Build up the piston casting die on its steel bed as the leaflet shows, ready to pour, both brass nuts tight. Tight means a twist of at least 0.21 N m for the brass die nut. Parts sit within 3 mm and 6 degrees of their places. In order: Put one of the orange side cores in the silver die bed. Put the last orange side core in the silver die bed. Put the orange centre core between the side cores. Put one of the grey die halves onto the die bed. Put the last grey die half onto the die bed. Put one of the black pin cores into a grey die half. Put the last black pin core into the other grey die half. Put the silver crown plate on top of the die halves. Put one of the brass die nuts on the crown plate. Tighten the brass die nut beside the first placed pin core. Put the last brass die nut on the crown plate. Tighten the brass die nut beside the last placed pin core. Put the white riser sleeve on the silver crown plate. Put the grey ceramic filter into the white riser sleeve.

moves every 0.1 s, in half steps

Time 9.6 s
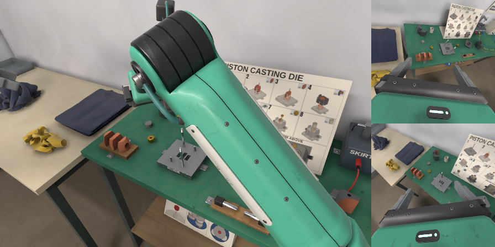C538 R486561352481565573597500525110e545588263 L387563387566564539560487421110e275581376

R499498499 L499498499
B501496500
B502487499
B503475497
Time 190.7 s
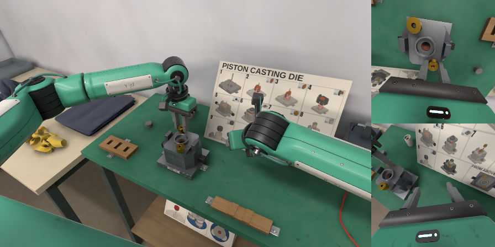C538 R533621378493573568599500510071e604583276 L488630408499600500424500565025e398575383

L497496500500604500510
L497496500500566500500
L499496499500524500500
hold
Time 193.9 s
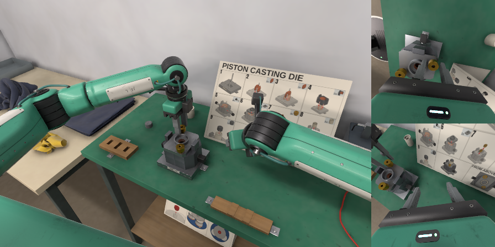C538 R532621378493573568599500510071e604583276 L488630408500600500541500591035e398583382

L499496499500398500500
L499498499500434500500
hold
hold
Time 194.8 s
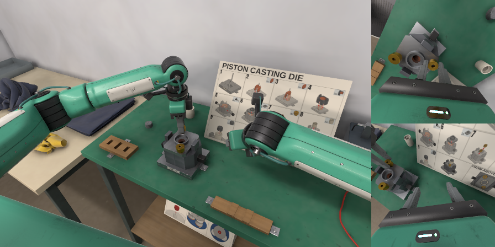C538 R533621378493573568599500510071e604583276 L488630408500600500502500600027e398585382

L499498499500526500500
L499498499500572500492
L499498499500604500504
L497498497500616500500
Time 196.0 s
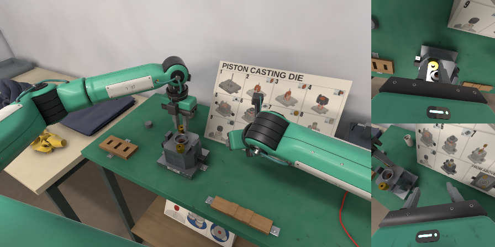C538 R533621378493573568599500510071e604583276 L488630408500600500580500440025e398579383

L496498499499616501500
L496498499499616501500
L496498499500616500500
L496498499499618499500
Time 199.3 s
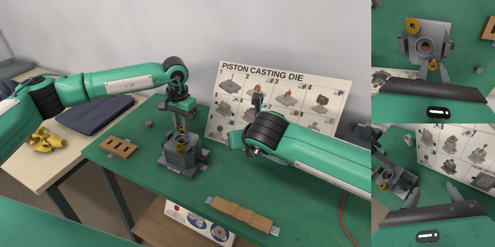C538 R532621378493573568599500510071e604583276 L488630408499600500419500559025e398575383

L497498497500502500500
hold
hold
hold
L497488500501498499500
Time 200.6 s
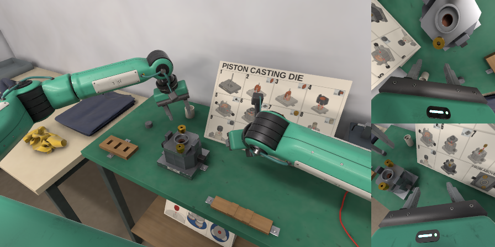C538 R532621378493573568599500510071e604583276 L487626423521597511404523484058e389577383

L496514557491416463500
L494512558488416461500
L494512555485416461500
L494512555481420459500
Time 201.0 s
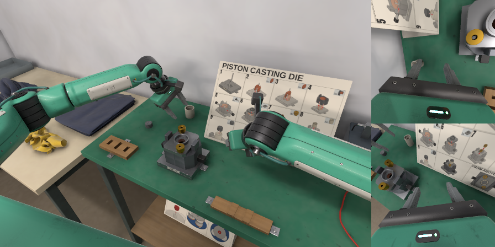C538 R532621378493573568599500510071e604583276 L487629436538590520441541430058e383584382

L496512557476422455500
L496510557474424452500
L494510555471426453500
L493510554468430450500
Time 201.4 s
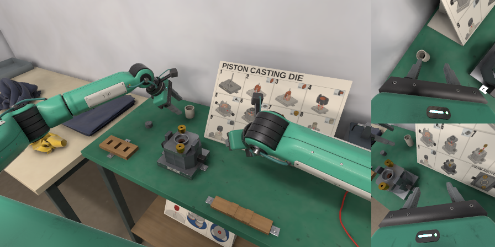C538 R532621378493573568599500510071e604583276 L486632448554579528503532405058e379592379

L494512552466434451500
L497514547469446457500
L502516535475458465500
L505522524483474478500
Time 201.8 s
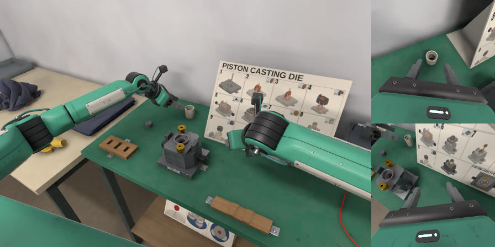C538 R532621378493573568599500510071e604583276 L486635457564569534541507409058e380600377

L507524515491486486500
L507520507497494494500
L504512501
hold
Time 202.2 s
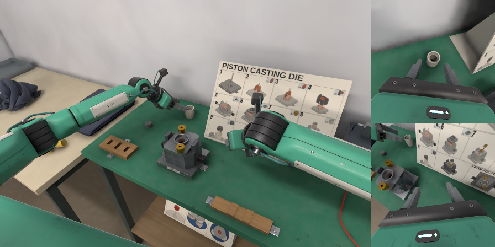C538 R532621378493573568599500510071e604583276 L487640460565567535547500412058e382603377

L499498499500500500500
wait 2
L500498497
hold
L500498497
L500498497
L500498497
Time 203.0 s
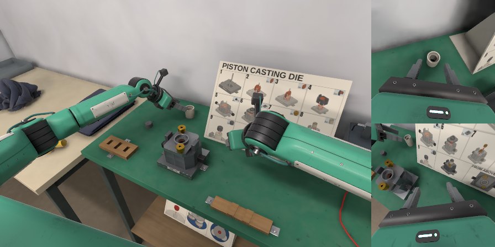C538 R532621378493573568599500510071e604583276 L487640460565567535547500412058e383603377

hold
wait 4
L506502500
L513510504
L521518509501500499500
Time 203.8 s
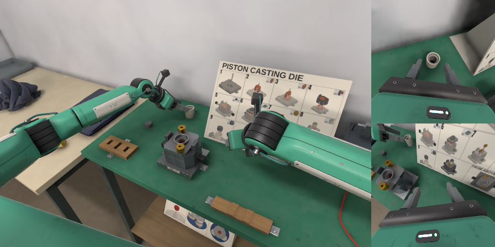C538 R532621378493573568599500510071e604583276 L490642460565567535547500412058e385604377

L527524512
L529526514
L524524512
L517516508
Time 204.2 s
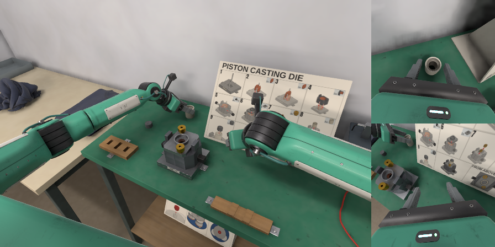C538 R532621378493573568599500510071e604583276 L495648464566567535547500412058e394605377

L510510504
hold
hold
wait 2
L500498497500500500481
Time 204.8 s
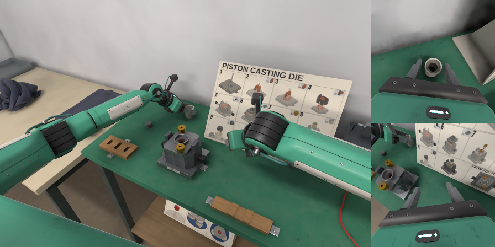C538 R532621378493573568599500510071e604583276 L496649464566567535547500412058e396605376

hold
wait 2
L497496497500500500496
hold
hold
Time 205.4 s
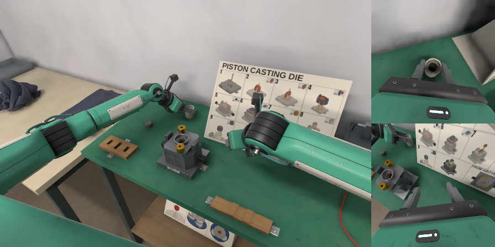C538 R532621378493573568599500510071e604583276 L496649464566567535547500412041e396605376

hold
hold
hold
L497496500
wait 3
L498484493
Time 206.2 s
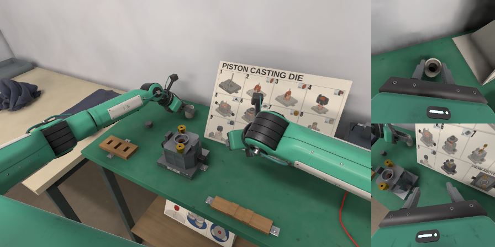C538 R532621378493573568599500510071e604583276 L496648464566567535547500412041e396605376

L497468489
L495444476500502500500
L493426461500506500500
L493416441500510500500
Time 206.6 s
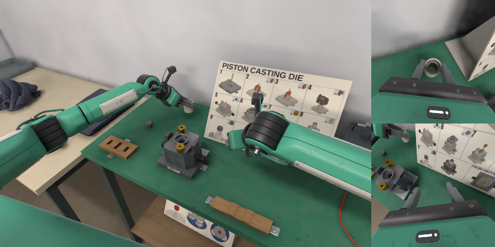C538 R532621378493573568599500510071e604583276 L496636458566567534545501411041e390602378

L491414428500512500500
L491408420499512501500
L493406415497512500500
L491414411497514500500
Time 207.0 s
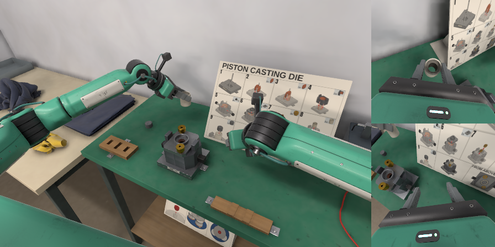C538 R532621378493573568599500510071e604583276 L494619444568567529538501408041e378596378

L491426408500516500500
L491450403500516500500
L491474394499516499500
L489504387499518499500
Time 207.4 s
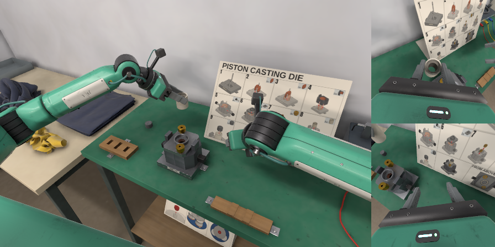C538 R532621378493573568599500510071e604583276 L492608423571567521528500404041e369593377

L488524386500518500500
L489536396500516500500
L494536411499514499500
L496536435499510499500
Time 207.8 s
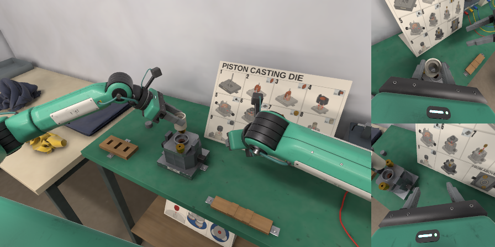C538 R532621378493573568599500510071e604583276 L490614402574566513517501401041e361598373

L495534459500508500500
L497526480
L500516492
hold
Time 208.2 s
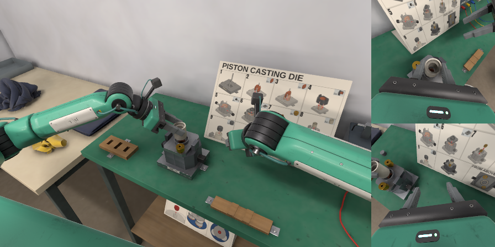C538 R532621378493573568599500510071e604583276 L490620396574566511514500401041e359601371

hold
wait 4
L499500499
L500504497
L500508497
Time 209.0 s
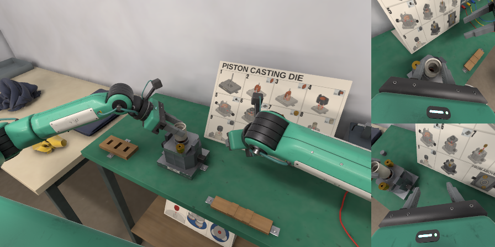C538 R532621378493573568599500510071e604583276 L490621396574566511514500401041e359601371

L500508497
L499508499
L499508499
L499508499
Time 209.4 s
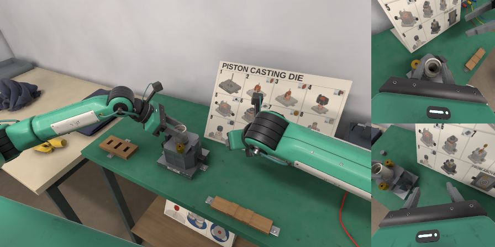C538 R532621378493573568599500510071e604583276 L490623396574566511514500401041e359602371

L500508497
L500508497
L499508499
L497506497
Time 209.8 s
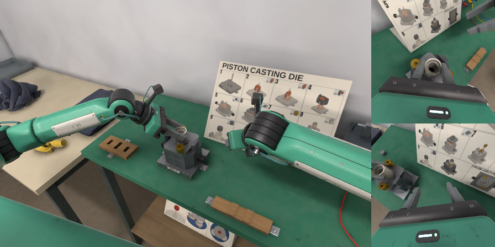C538 R532621378493573568599500510071e604583276 L490625396574566511514500401041e359603370

hold
hold
L499502499499500501500
hold
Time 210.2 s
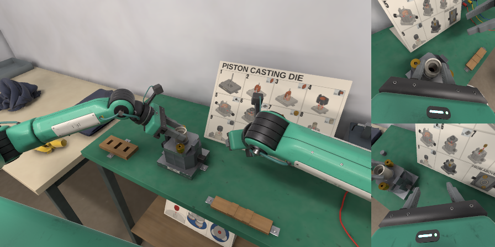C538 R532621378493573568599500510071e604583276 L490625396574566511514500401041e359603370

hold
L499502499500500500513
hold
hold
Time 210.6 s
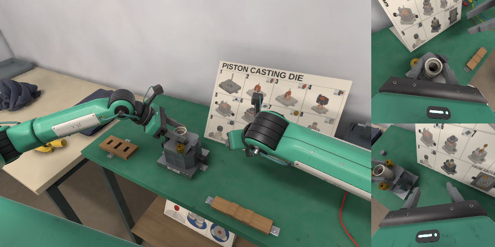C538 R532621378493573568599500510071e604583277 L490626396574566510514500401054e359604370

hold
L498498496
hold
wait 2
L491490497
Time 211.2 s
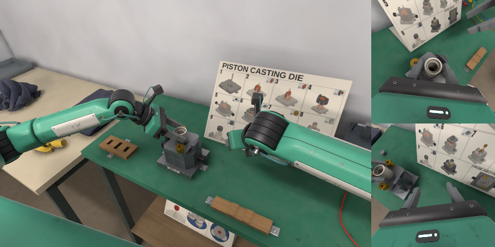C538 R532621378493573568599500510071e604583277 L490626396574566510514500401054e359604370

L480480495
L462466494
L448458494500498500500e456470491
L438460504500494500500
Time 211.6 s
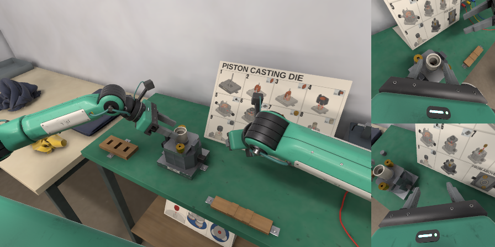C538 R532621378493573568599500510071e604583276 L483620395574566511514500401054e352600369

L435472521500488503500
L439498544499480504500
L442522563499474504500
L441542582499468501500
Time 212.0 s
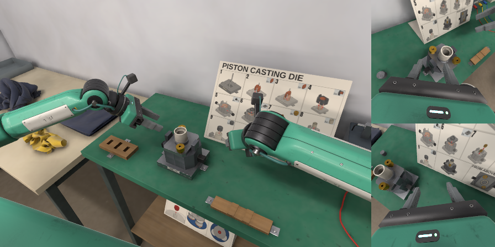C538 R532621378493573568599500510071e604583276 L471618402571568519525500403054e343596365

L438550593499462501493
L437552598500460503500
L437552598501460501500
L440552595503460500500e498514493
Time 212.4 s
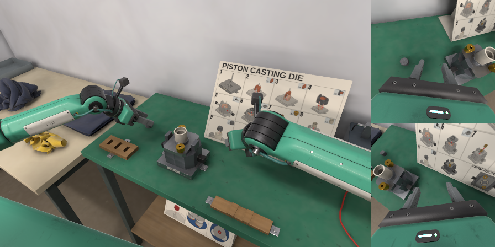C538 R532621378493573568599500510071e604583277 L458629423562569536551500414047e340599362

L443552589504462498500
L454548577503468497500
L466544562503476497500
L482538541503484500500
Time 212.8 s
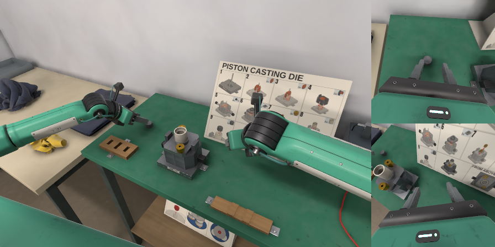C538 R532621378493573568599500510071e604583276 L446641442552568553572500430047e341603361

L495532526503490500500
L502520513
L504510504
L503502500
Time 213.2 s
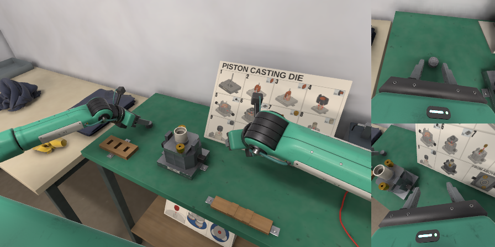C538 R532621378493573568599500510071e604583276 L446646446549567556575500433047e343606361

hold
hold
L500498497
hold
hold
L501498499
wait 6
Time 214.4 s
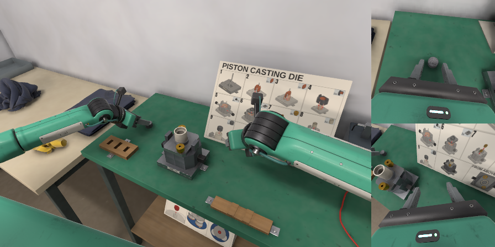C538 R532621378493573568599500510071e604583276 L446647446549567556575500433047e343606361

L506504503
L511512508
L516520512499500499500
L517522517
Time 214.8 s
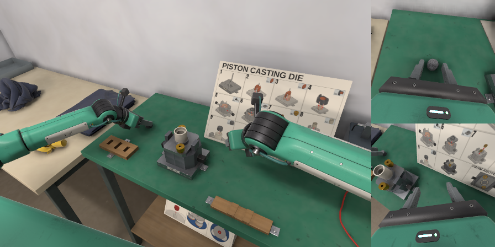C538 R532621378493573568599500510071e604583276 L449650449550567555575499433047e346608362

L514518514
L509510508
L503504503
hold
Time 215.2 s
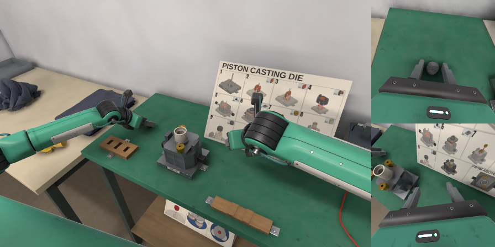C538 R532621378493573568599500510071e604583277 L450653451550567555575499433047e349609363

L500498497
L500498497500500500483
hold
hold
L499496499501500501497
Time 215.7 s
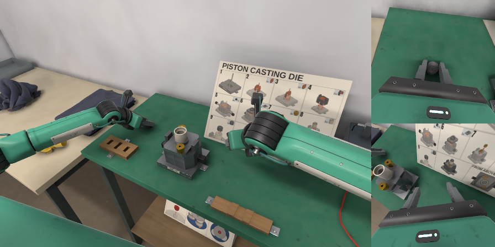C538 R532621378493573568599500510071e604583276 L451653451550567555575499433032e350609363

hold
L501498499501500499500
hold
L500498497
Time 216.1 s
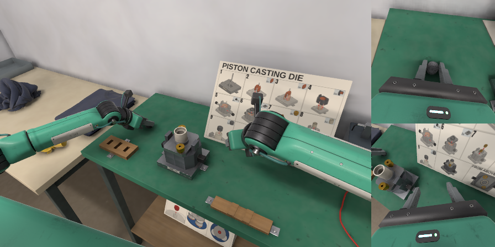C538 R532621378493573568599500510071e604583276 L451653451550567556575500433031e350609363

hold
hold
L503484494500502500500
L505468489499504501500
L515446476499508501500e497474511
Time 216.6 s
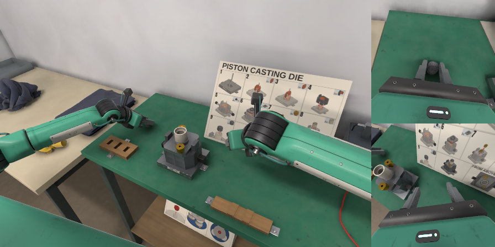C538 R532621378493573568599500510071e604583276 L451650450550567555574500432031e349608363

L527432463499512501500e496470513
L543424444499520501500e500470514
L551422430499526501500
L556420421499530501500
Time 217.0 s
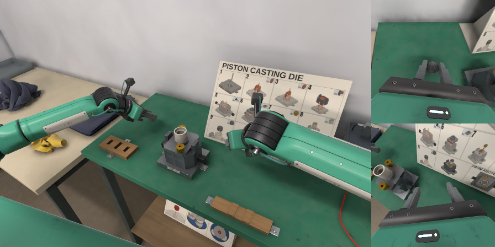C538 R532621378493573568599500510071e604583276 L458637441555568548566500425031e348602366

L559420415499530501500
L565428409499532501500
L569438405497536500500
L571450402499538499500
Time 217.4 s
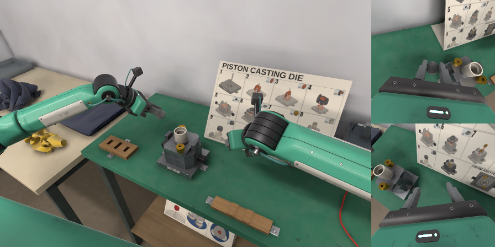C538 R532621378493573568599500510071e604583277 L471621423564569534547500412031e351597369

L571458399500536497500
L564472407501534496500
L555484420501530496500e531500513
L538498443500520497500
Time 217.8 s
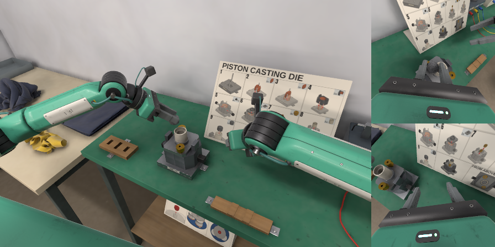C538 R532621378493573568599500510071e604583277 L485614403572567517523500403031e358597372

L523508464500512497500
L511514480
L503510491500504500500
L499504499500502500500
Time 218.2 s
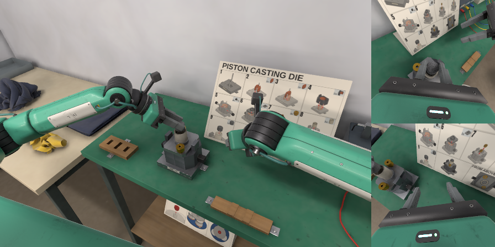C538 R532621378493573568599500510071e604583277 L490615396574567511515500401031e360598373

hold
hold
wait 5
L500500497
L500504497
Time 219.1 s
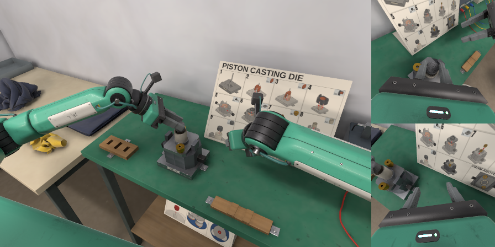C538 R532621378493573568599500510071e604583277 L490616396574567510514499401031e360599373

L498508496
L497508497
L499508499
L499510499
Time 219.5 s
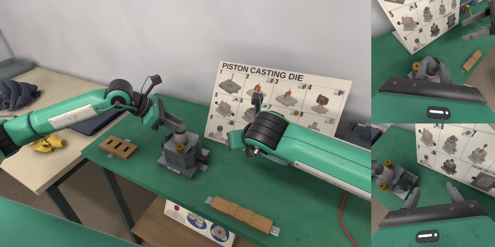C538 R532621378493573568599500510071e604583277 L490618396574567510514499401031e360599372

L500510497
L499508499
L499504499
hold
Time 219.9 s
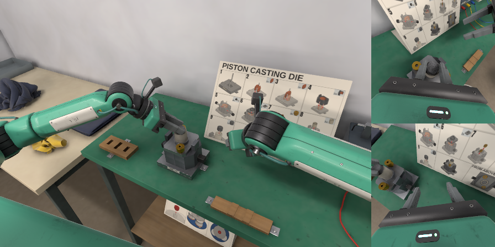C538 R532621378493573568599500510071e604583277 L490620396574567510514499401031e359600372

L499502499
hold
hold
L499498499
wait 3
L500498497500500500513
hold
